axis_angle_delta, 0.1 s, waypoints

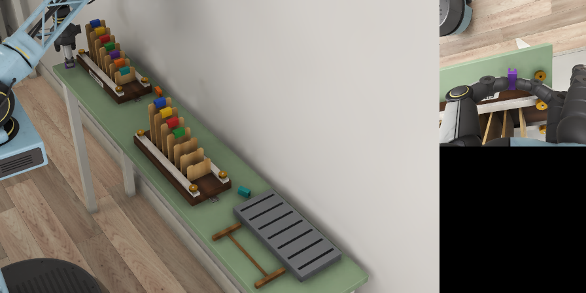R 472 613 51, 0 0 -100, 21 98 0, 9, tips 0 -19 158, 30 115 165, 0 14 160, -30 111 167. Base. Camera -60 -1420 1284, 40 66 -63, 86 -51 0

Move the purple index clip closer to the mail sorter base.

position: -0.7 -1.2 0.7; rotation: -0.03 0.02 1.00 2.4; gripper: 0.0; thumb: 0.0 0.4 -0.2; index: 0.0 0.1 -0.1; middle: 0.0 -0.7 -0.3; ring: 0.0 0.0 0.0
base: 0.0 0.0 0.0
